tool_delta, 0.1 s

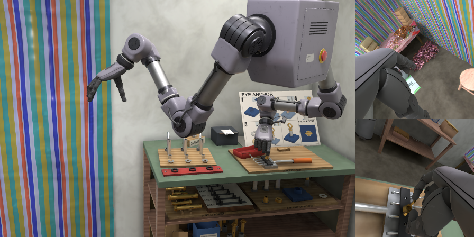R 427 646 1664, 1 100 0, -28 0 -96, 9, tips 15 29 108, 22 63 110, 5 44 74, -11 41 66, -27 38 60. L -244 321 1350, -4 100 3, 100 4 7, 96, tips 15 12 123, 26 -105 124, 5 -106 125, -16 -106 122, -40 -102 103. Base. Camera 704, 1 28 96, 100 -3 0

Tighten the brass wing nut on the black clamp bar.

R501498500500500548499t500500500i500499500m500500499r500500500l500500500 L500500500 B500500500
